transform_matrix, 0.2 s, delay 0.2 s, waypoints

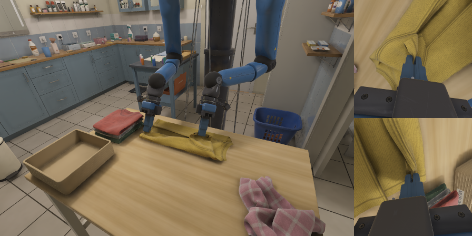R 456 -152 830, 54 0 -84, 84 0 54, 3. L 398 92 843, 54 0 -84, -74 -49 -47, 4. Base. Camera 951 287 1284, -74 -42 -53, -46 88 -5
right matrix: -0.004 0.842 0.539 0.456 1.000 0.003 0.001 -0.152 -0.001 0.539 -0.842 0.830; gripper: 0.003
left matrix: 0.414 -0.736 0.536 0.398 -0.873 -0.489 0.002 0.092 0.260 -0.468 -0.844 0.843; gripper: 0.004
base: 0.000 0.000 0.000

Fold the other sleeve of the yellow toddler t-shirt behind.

right matrix: -0.009 0.838 0.545 0.455 1.000 0.007 0.005 -0.151 0.000 0.545 -0.838 0.829; gripper: 0.000
left matrix: 0.420 -0.729 0.541 0.395 -0.866 -0.500 -0.003 0.092 0.273 -0.467 -0.841 0.838; gripper: 0.000
